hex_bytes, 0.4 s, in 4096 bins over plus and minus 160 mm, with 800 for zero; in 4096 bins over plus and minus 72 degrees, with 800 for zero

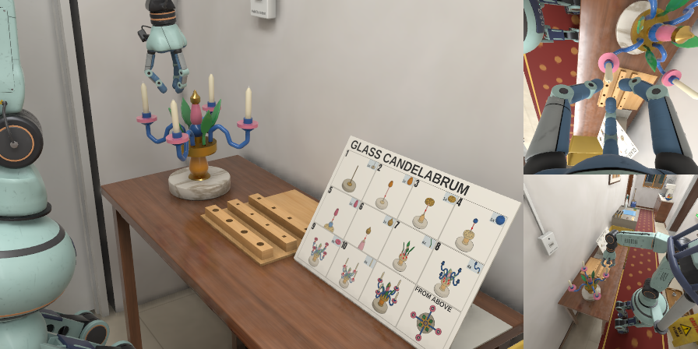R -221 333 1393, 6 100 4, 95 -7 30, 27, tips 0 -21 146, 19 11 147, -19 11 147. Base. Camera 669, 0 38 93, 100 1 0

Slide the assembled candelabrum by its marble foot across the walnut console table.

80F810735800800800E7F8008338007DC7F28018307DD801800800800
